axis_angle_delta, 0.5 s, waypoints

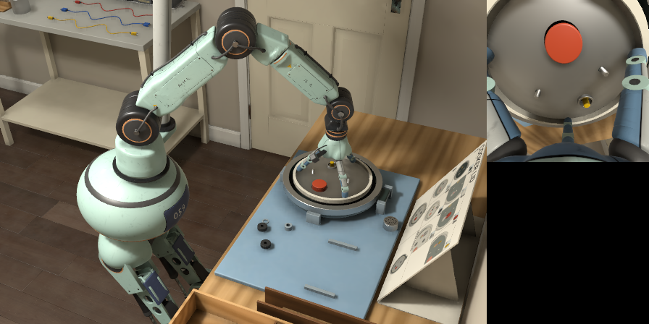R 473 212 912, -4 4 -100, -60 80 5, 142, tips 0 -106 129, 84 49 140, -84 49 140. Base. Camera 844 -1206 2045, -34 73 -60, 92 40 -3

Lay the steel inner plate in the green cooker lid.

position: 0.0 0.0 0.4; rotation: -0.35 -0.61 0.71 0.2; thumb: 0.0 1.3 1.1; index: -0.3 -0.2 0.0; middle: 0.3 -0.2 0.0
